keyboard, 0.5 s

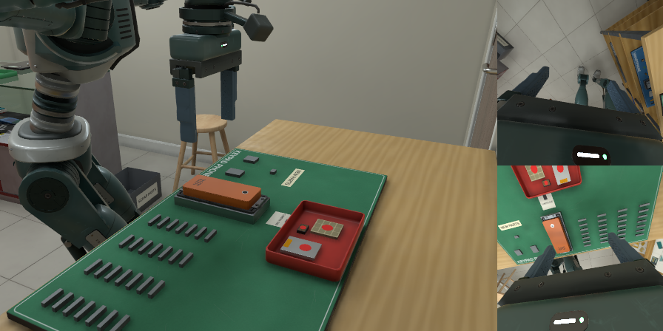R -53 181 571, 0 100 0, -43 0 -90, 100. L -77 188 1393, 0 100 0, 33 0 -94, 110. Base. Camera 383, 0 40 92, 100 -1 0

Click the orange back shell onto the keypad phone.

esc
